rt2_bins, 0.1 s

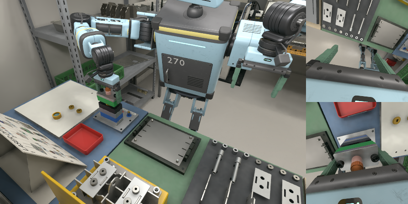R 405 -270 143, -1 0 -100, -10 -100 0, 104. L 371 290 343, 0 0 -100, 0 -100 0, 110. Base. Camera 950 191 648, -73 -31 -61, -42 91 3

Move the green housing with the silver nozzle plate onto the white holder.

0 128 128 139 128 128 128 27 128 128 128 128 128 128 0 128 128 128
